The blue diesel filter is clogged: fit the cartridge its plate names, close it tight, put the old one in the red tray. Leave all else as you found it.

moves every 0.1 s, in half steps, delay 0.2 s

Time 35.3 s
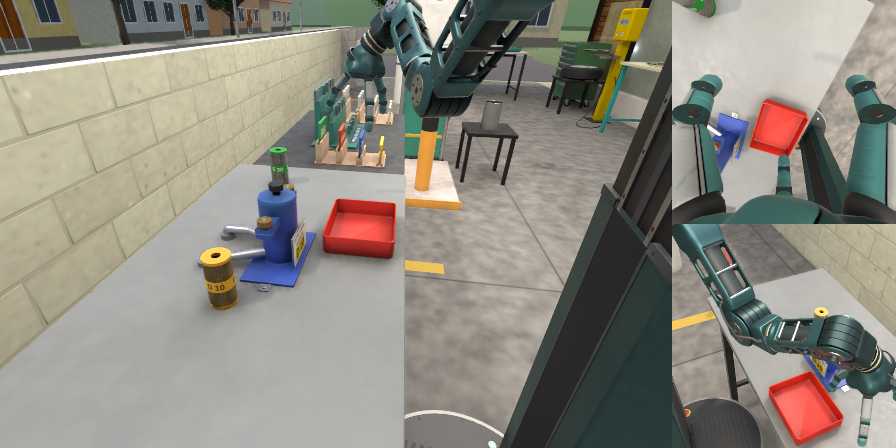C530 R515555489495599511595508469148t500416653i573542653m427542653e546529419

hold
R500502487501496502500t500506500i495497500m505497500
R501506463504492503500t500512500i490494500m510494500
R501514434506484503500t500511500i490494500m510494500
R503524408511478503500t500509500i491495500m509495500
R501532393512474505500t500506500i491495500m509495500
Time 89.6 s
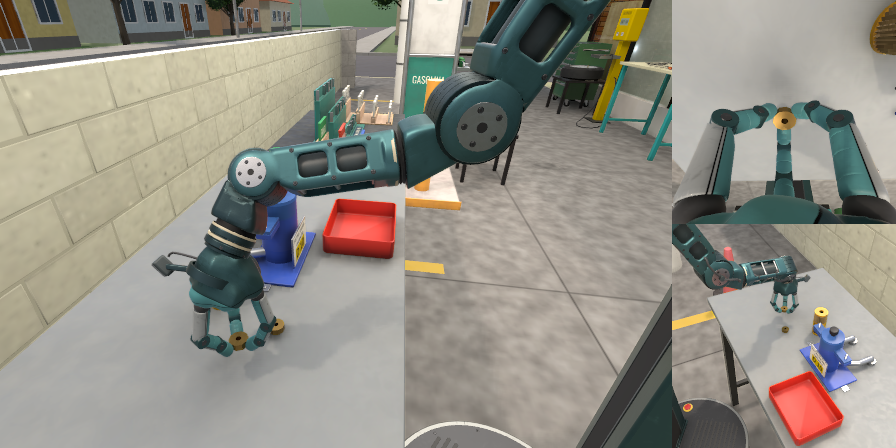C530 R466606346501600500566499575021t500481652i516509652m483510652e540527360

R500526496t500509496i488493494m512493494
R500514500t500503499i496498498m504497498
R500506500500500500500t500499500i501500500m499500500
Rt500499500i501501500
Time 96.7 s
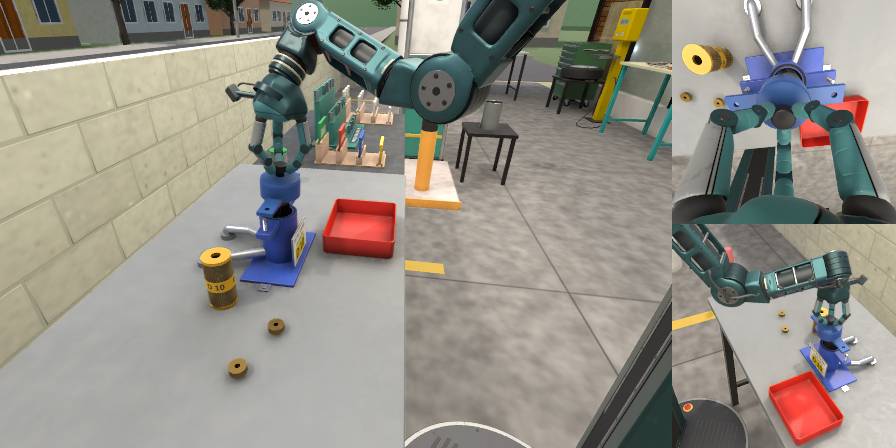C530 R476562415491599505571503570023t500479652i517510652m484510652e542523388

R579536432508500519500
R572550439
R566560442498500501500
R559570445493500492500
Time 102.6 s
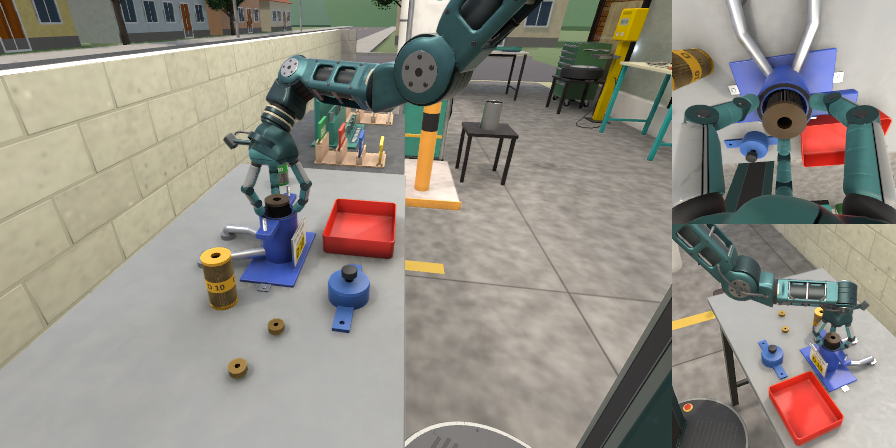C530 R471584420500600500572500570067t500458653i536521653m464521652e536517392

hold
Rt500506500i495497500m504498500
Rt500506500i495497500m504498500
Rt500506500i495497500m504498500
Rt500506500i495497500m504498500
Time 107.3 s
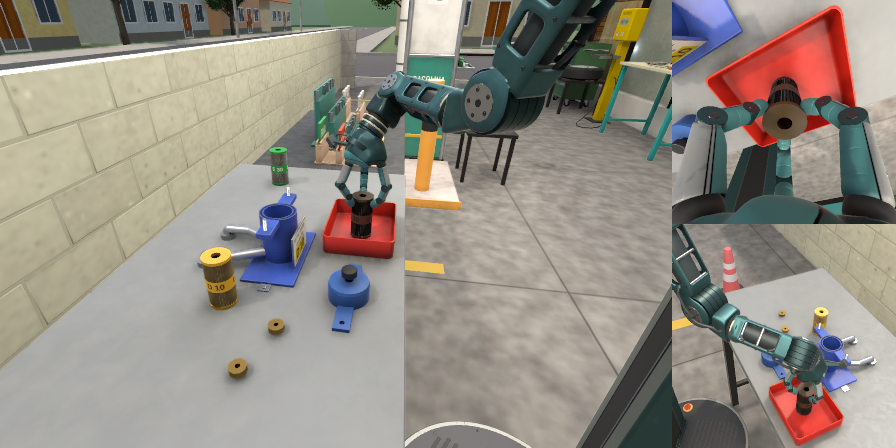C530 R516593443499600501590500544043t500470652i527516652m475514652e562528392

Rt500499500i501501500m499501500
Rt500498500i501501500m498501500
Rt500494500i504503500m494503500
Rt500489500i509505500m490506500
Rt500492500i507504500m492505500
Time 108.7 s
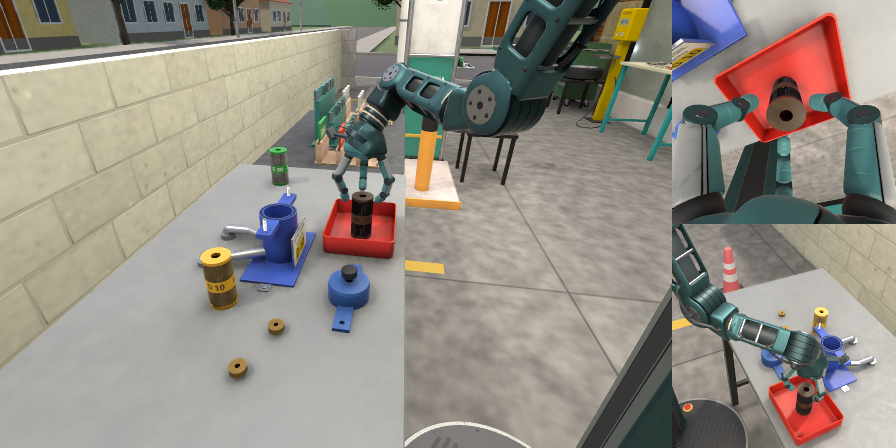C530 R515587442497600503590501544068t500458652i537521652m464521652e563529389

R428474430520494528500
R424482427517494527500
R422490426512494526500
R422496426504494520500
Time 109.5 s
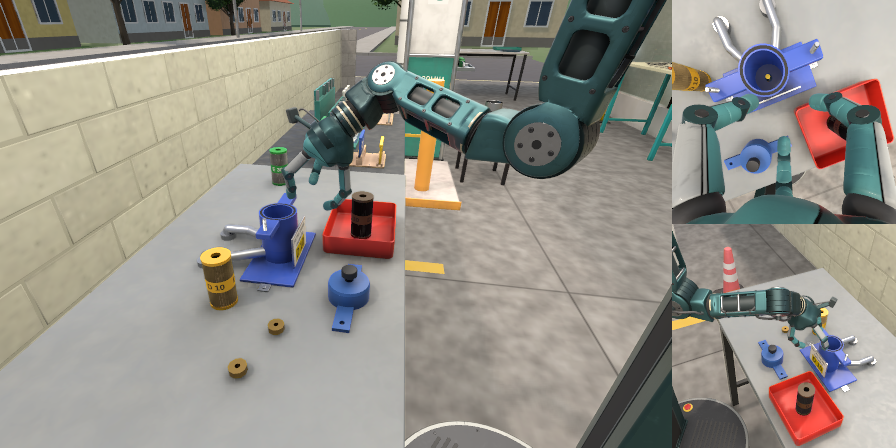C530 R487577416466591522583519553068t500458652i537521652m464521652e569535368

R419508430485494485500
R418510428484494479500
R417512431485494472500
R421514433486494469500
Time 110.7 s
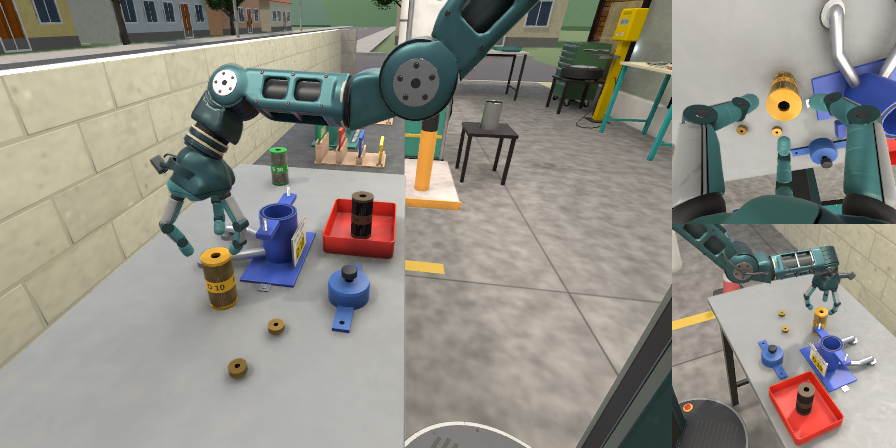C530 R450584382500600500582500557068t500458652i537521652m464521652e527518374

hold
hold
R500512500
R500526500
R498532501
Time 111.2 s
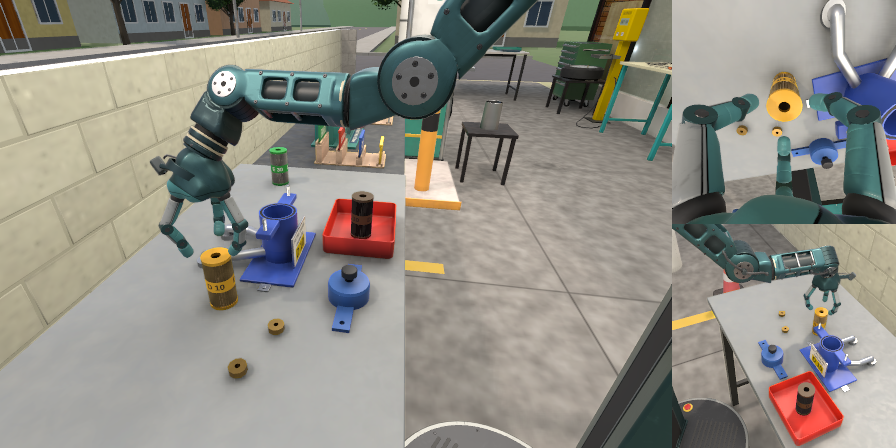C530 R450584382500600500582500557068t500458652i537521652m464521652e527518374

R498532501
R500528500
R503522501
R500512500
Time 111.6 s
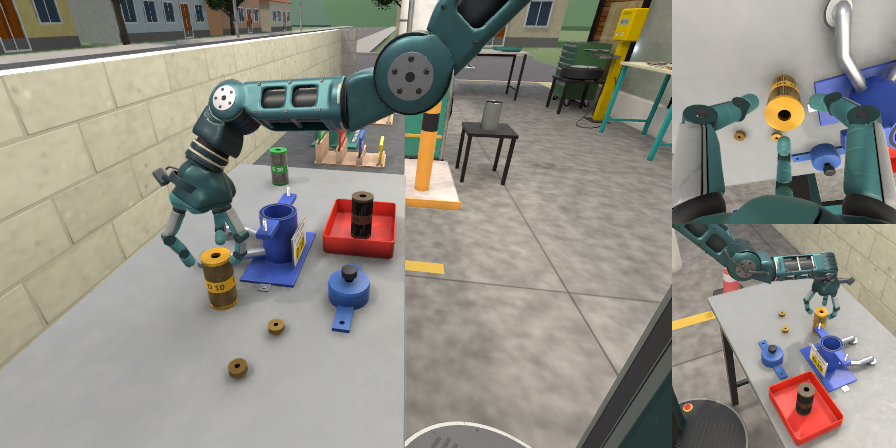C530 R449590382500600500582500557068t500458652i537521652m464521652e525516375

hold
hold
Rt500502500i498499500m502499500
Rt500505500i496498500m504498500
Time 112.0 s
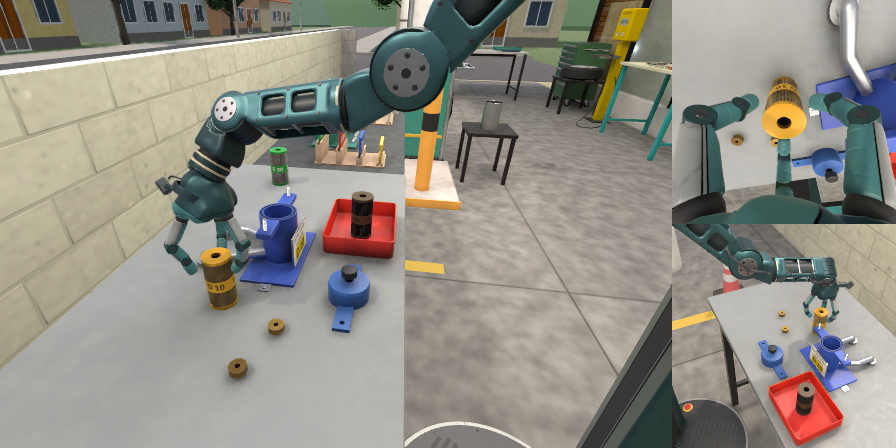C530 R450593382500600500582500557068t500458652i537521652m464521652e525516375

hold
Rt500505500i496498500m504498500
Rt500505500i496498500m504498500
Ri496498500m504498500
Rt500504500i496498500m504498500
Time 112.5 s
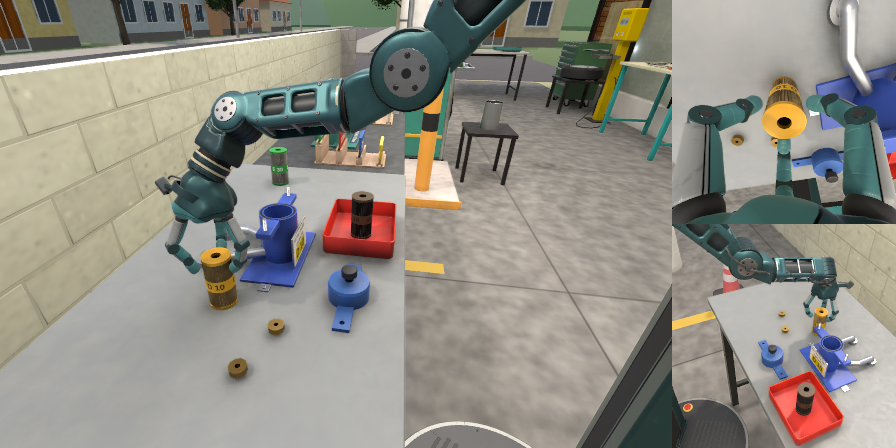C530 R450593382500600500582500557059t500463652i533519652m467519652e525516375

Rt500504500i496498500m503498500
Rt500504500i496498500m503498500
Rt500499500i496498500m503498500
Rt500501500i499499500m500500501
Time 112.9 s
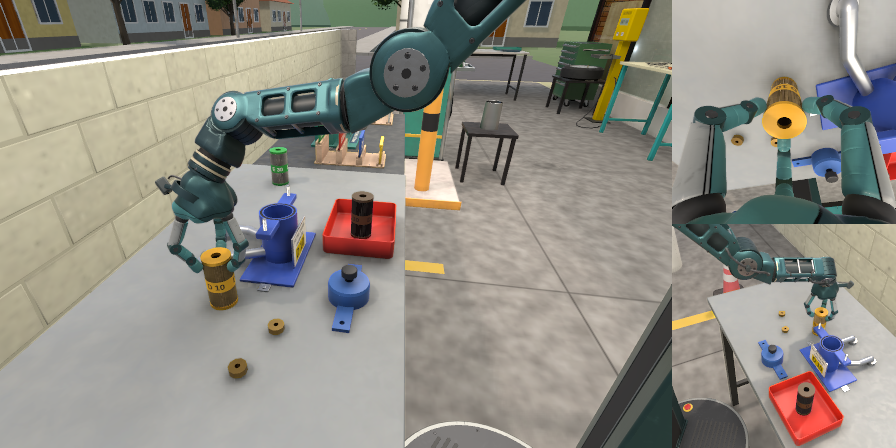C530 R450593382500600500582500557048t500468652i528516652m472516652e525516375

Rt500511497i487492495m512493496
Rt500522491i475486487m524486488
Rt500528487i467481480m532481480
R500498500m531482481
R500482500502500504500t500526488i469482482m531482482
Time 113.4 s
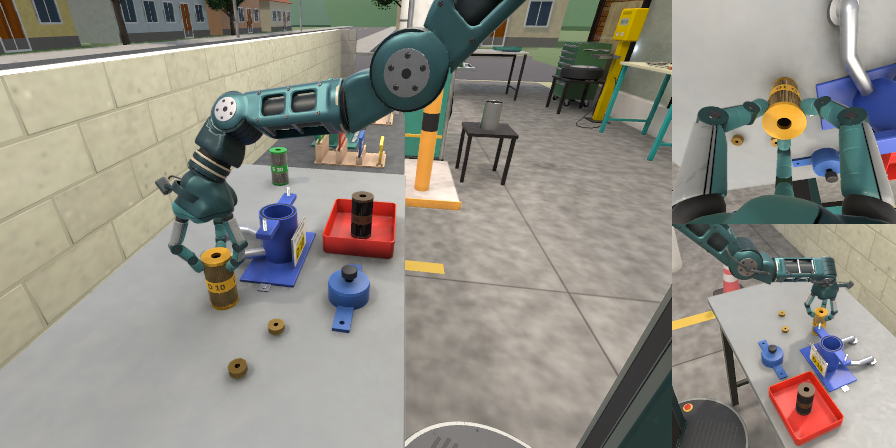C530 R450593382500600500582500557044t500470652i526515652m474515652e525516375

R501462502502498508500
R507440508502496517500
R513422516505494527500
R522412529509494529500
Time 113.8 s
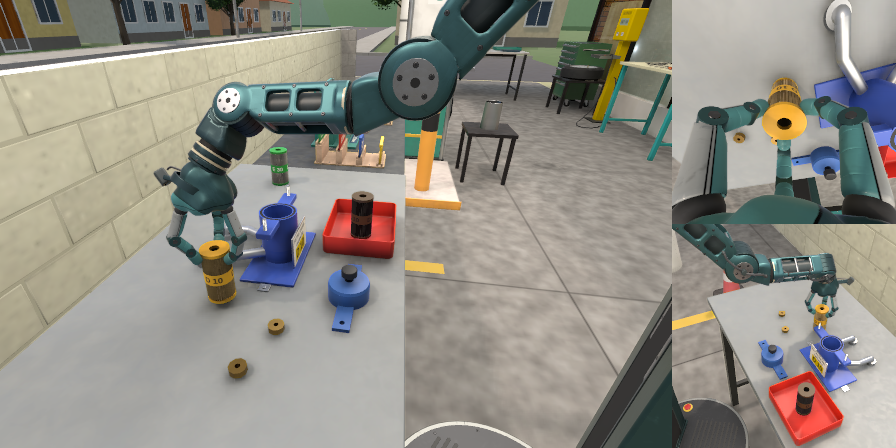C530 R449588382496600501581503558043t500471652i526515652m474515651e528518374

R530410543510494527500
R536418558508492519500
R539428568507492510500
R541440576505492497500
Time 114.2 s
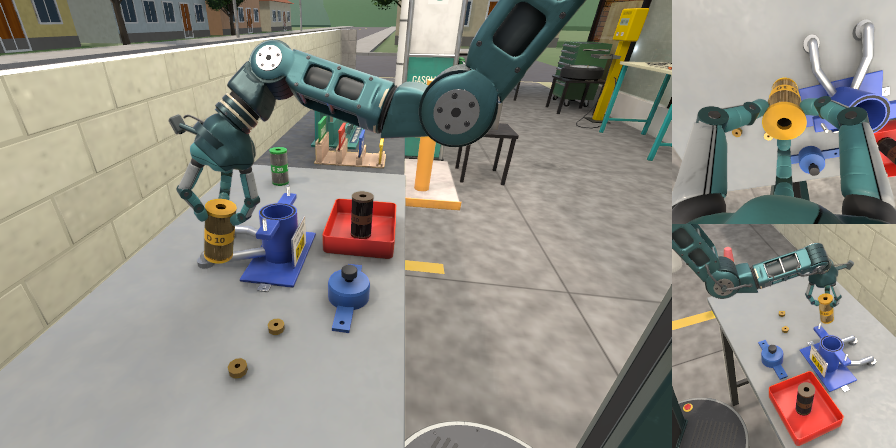C530 R454570389476597506577515562043t500471652i526515652m474515651e541526373

R545452583504494486500
R547466588499494478500
R547480588494494472500
R538502575491494471500
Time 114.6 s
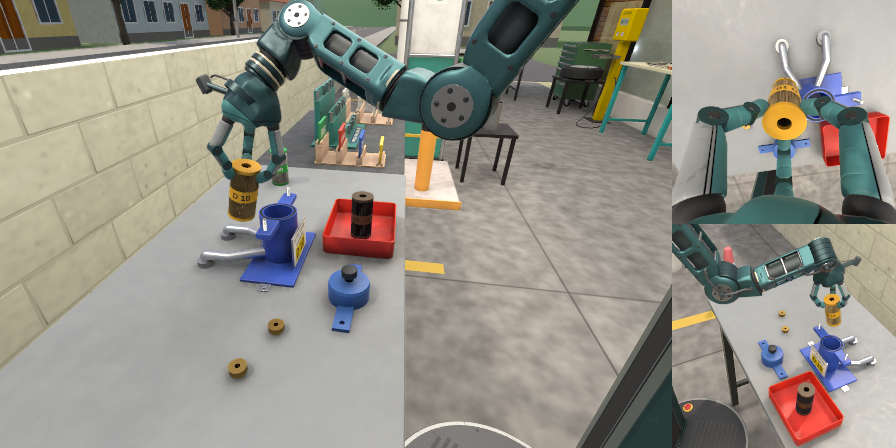C530 R463559405479597508574511567043t500471652i526515652m474515651e543526379

R529518557491494475500
R517526532493496483500
R507524512497498490500
R501516502
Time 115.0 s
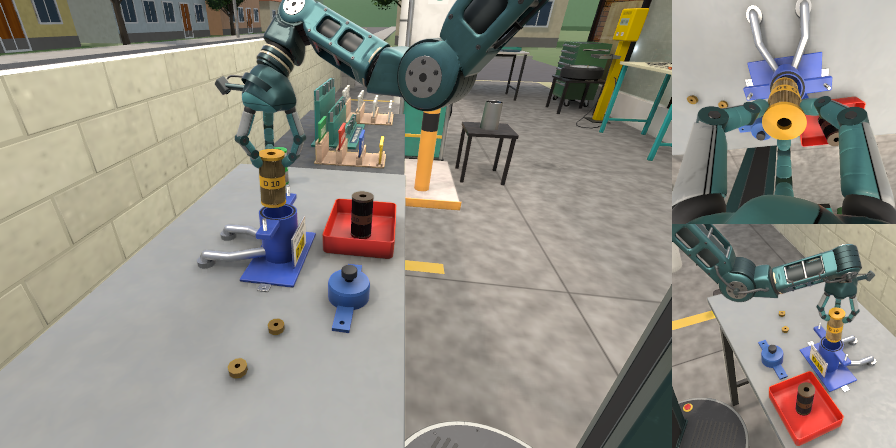C530 R471560419497600501572501570043t500471652i526515652m474515651e537519391

R500506500499500498500
hold
R500500500
hold
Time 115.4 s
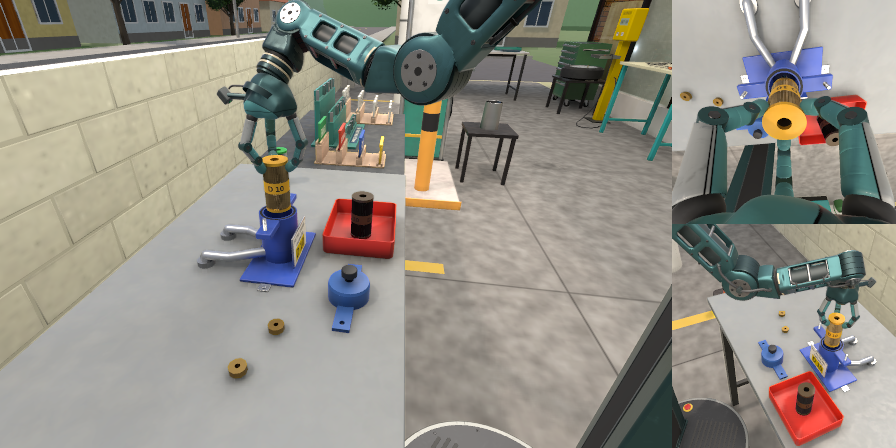C530 R471563420500600500572500570043t500471652i526515652m474515651e535517392

hold
R499510498
R499520498498500501500
R501536497
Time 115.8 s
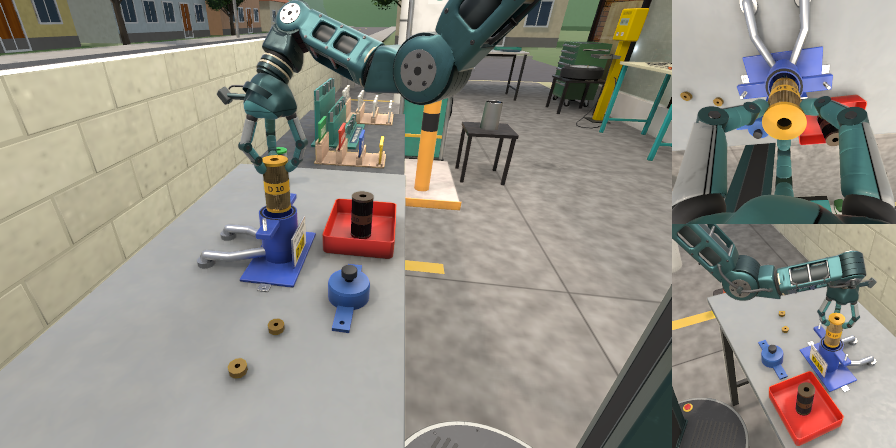C530 R471563420500600500572500570043t500471652i526515652m474515651e535517393

R500548500
R500556500
R500554500501500502500
R500544500
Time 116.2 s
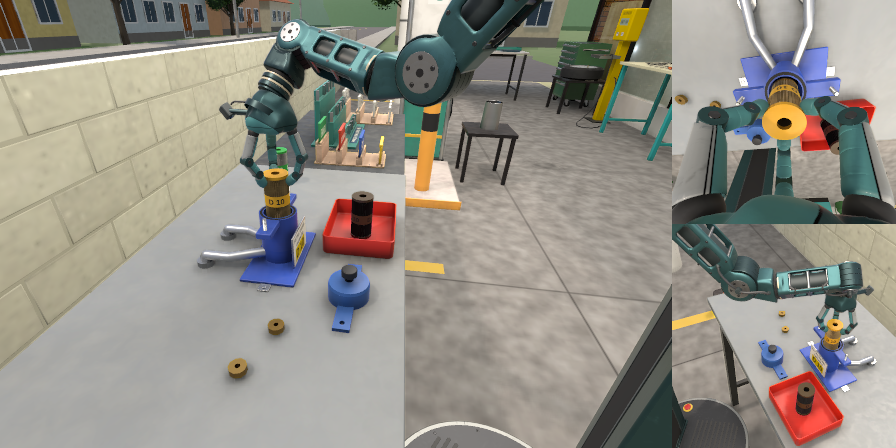C530 R471571419500600499572501570043t500471652i526515652m474515651e536518392

R500534500
R500524500
R500522500
R502526499
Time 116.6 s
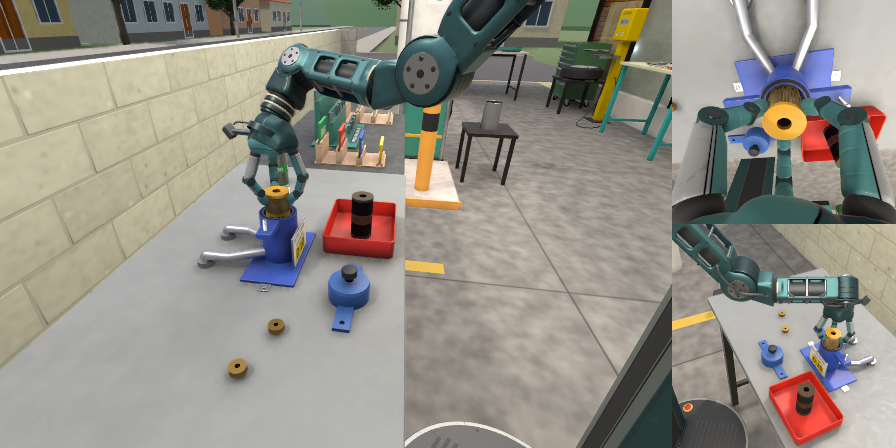C530 R471580420499600499572501570043t500471652i526515652m474515651e536518392

R502528499
R502526499
R502522499
R502518499
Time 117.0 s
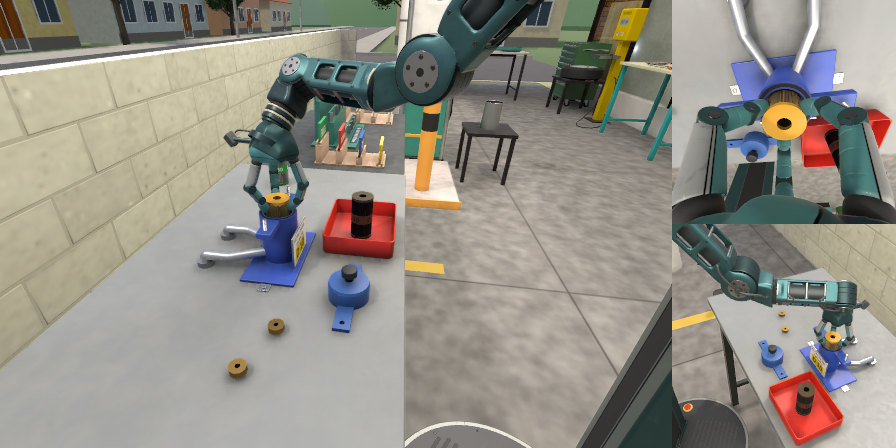C530 R471584420499600499572501570043t500471652i526515652m474515651e536518392

hold
hold
R502512499
R502506499t500520492i476485489m523486489
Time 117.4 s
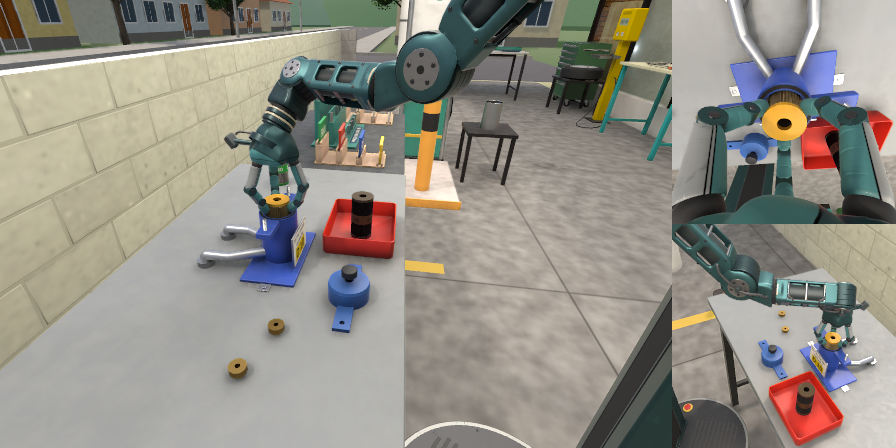C530 R471585420498600499572502570043t500471652i526515651m474515651e535517393

R502506499t500507498i491495497m509495497
Rt500499500i500500501m500500501
R502506499t500499500i501501500m499500500
Rt500499500i501501500m499501500
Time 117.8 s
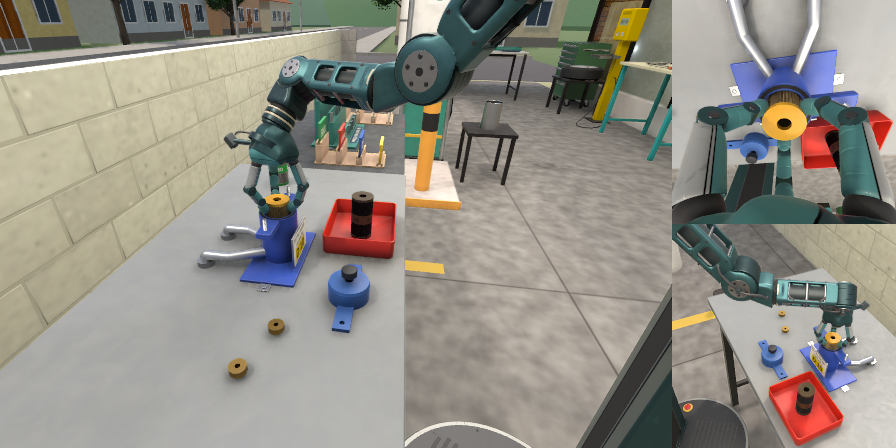C530 R471584420499600499572501570044t500470652i527515652m474515651e536517392

Rt500498500i501501500m499501500
Rt500494500i504503500m495503500
Rt500490500i508505500m492505500
Rt500493500i507504500m494504500
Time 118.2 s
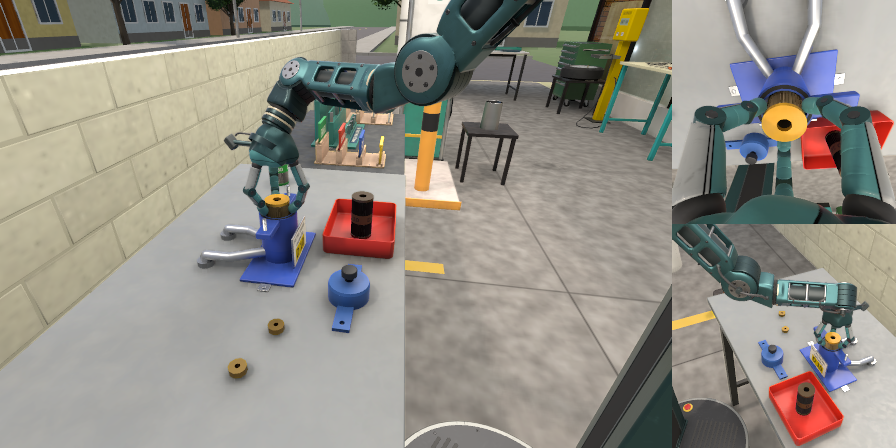C530 R471585420499600499572501570049t500467652i529517652m472516652e536517392

Ri504502500
R500496500
R500482500
R502468499502500504500
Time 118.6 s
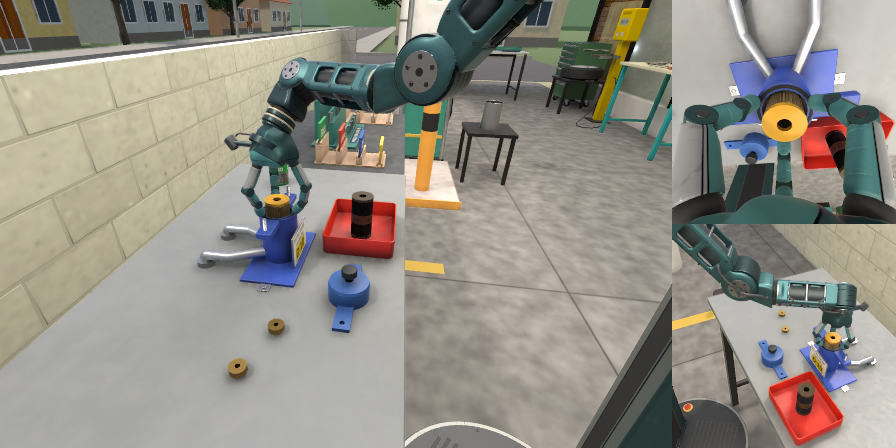C530 R471585420499600499572501570065t500459652i536521652m465520652e536517392

R514464497507500512500
R532470492514500522500t500502500i498499500m502499500
R550484482518500529500t500508500i493496500m506496500
R561496474520500533500t500502500i497498500m503498500
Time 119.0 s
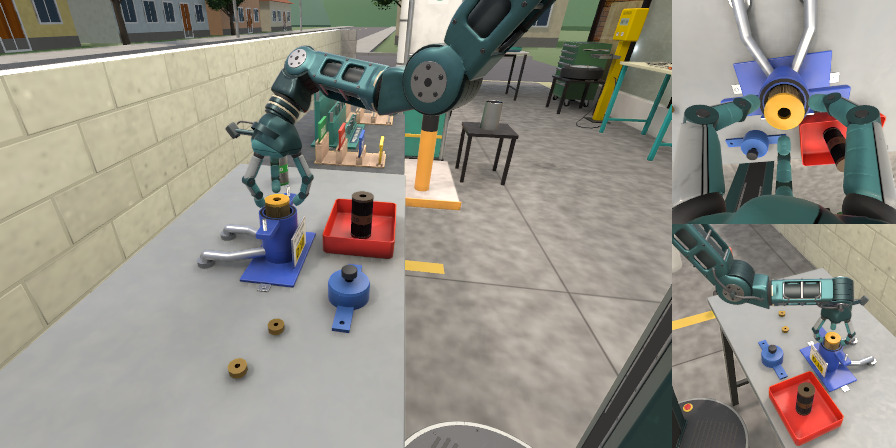C530 R473579419493600502572503570065t500459652i536521652m465520652e539520390

R572510466520500533500t500511497i486492496m514492496
R578520456518500529500t500503500i498499500m502499500
R581530443510500519500t500503501i497498501m502499501
R579536435t500500501i499499501m501499501
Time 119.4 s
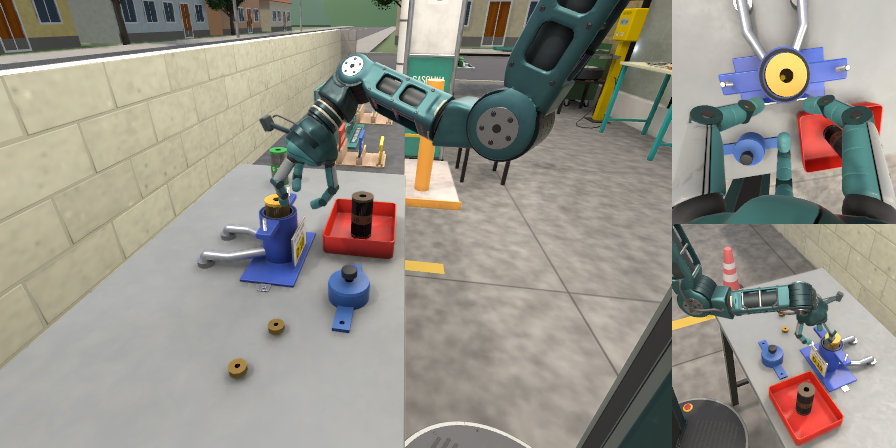C530 R485579414471595516570509571046t500468651i527515651m474515650e559532376

R570540433493500492500t500512496i484491494m516491494
R557540433483500477500t500502499i497498499m502499499
R541536441481500469500t500498502i504502502m496502502
R531532447482500467500t500494503
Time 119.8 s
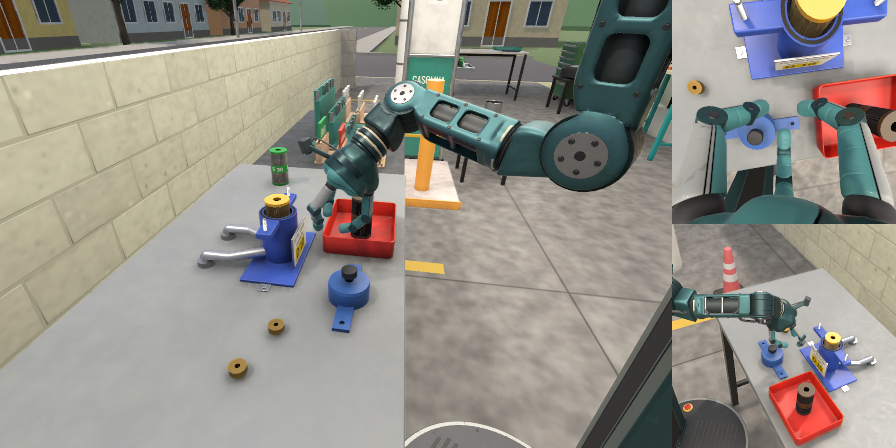C530 R500586401469594516570511571030t500474650i519511649m481511649e578535360

R522526456483500468500
R515520465485500472500
R507514476491500480500
R503512485495500487500
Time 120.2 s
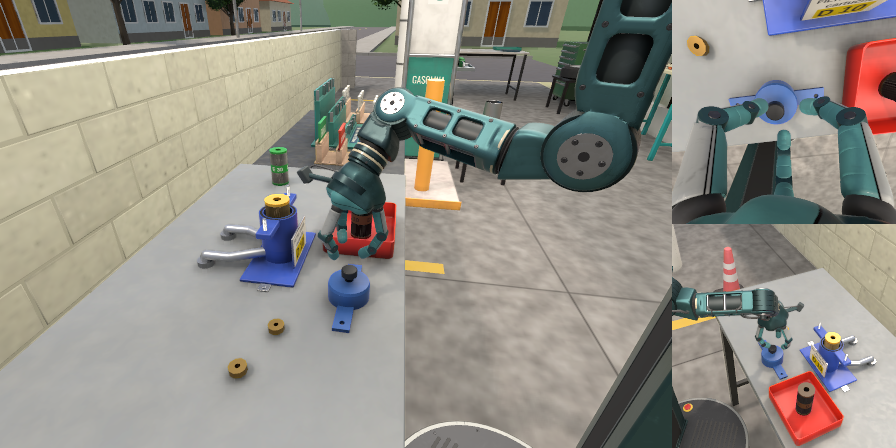C530 R507592390491600504572504570044t500469653i526515653m474515652e578535360

R502508492496500493500
hold
hold
hold
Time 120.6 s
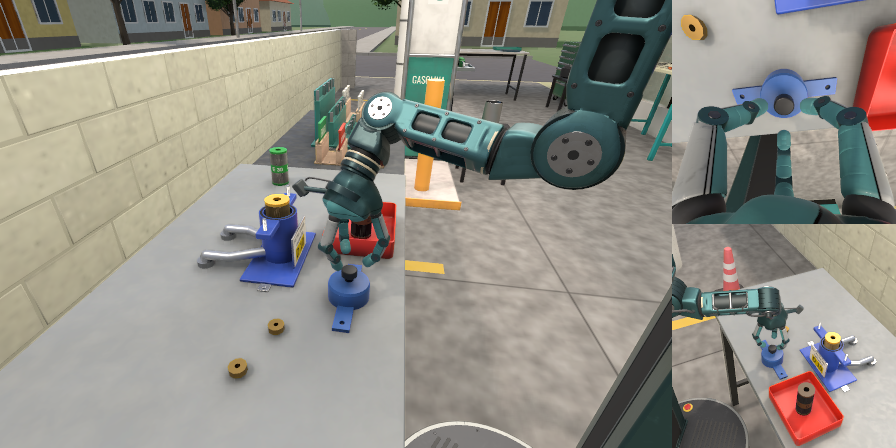C530 R508594387500600500572500570045t500469653i527515653m474515652e575535362

R501510497
R503522496
R504530495
R502530499
R500526500
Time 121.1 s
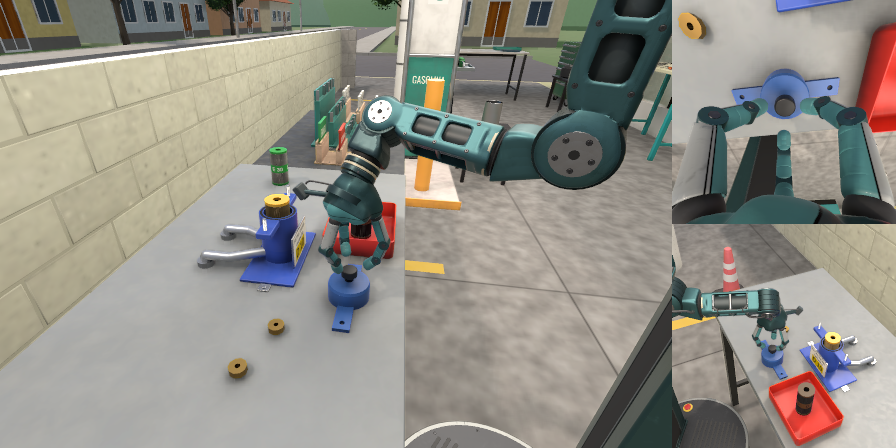C530 R509597387500600500572500570045t500469653i527515653m474515652e575535361

R498520501
hold
R500504500
hold
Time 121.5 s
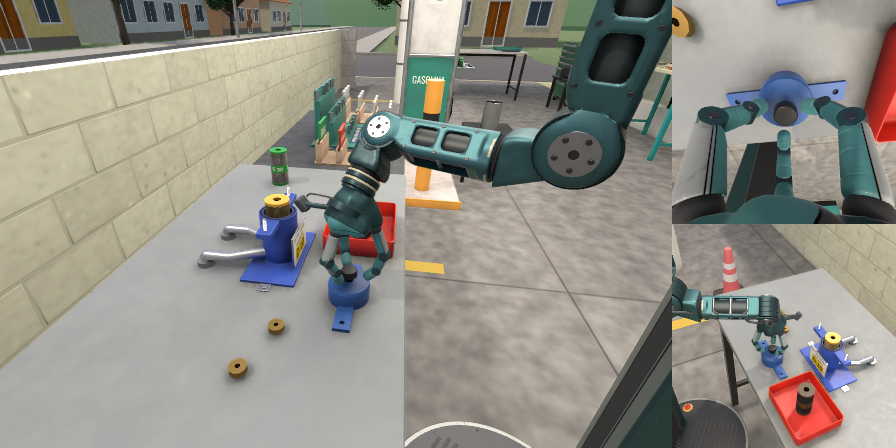C530 R509602387500600500572500570045t500469653i527515653m474515652e575535362

Rt500506500i495497500m504497500
hold
Rt500506500i495497500m504497500
Rt500506500i495497500m504497500
Rt500505500i495497500m504497500
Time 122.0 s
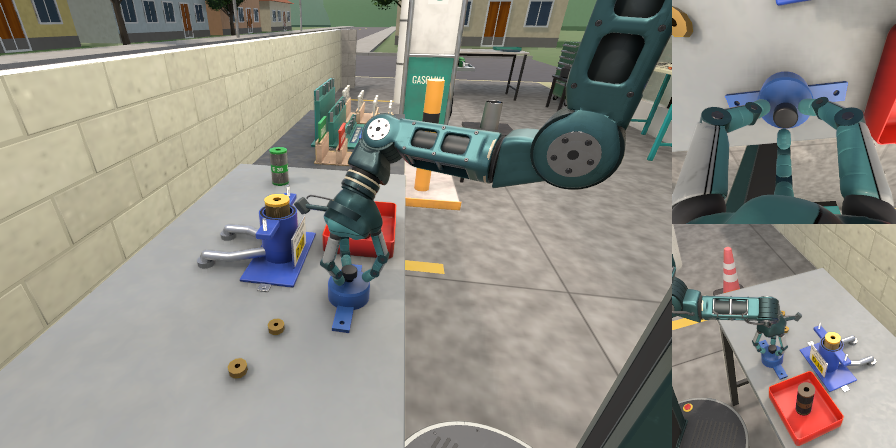C530 R509602387500600500572500570038t500474653i524514653m476514653e575535362

Rt500505500i499499499m504497500
Rt500501500m505497500
Rm505497500
Rt500500499m505497500
